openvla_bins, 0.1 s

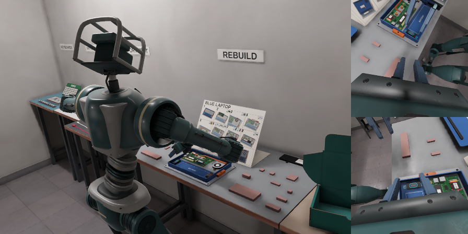R -3 190 1634, -45 51 73, 69 -32 65, 52. L -142 143 1693, 64 77 -4, -47 35 -81, 23. Base. Camera 811, -11 -93 -34

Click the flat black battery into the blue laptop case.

128 128 128 128 128 128 120 128 128 128 128 128 128 54 129 118 136
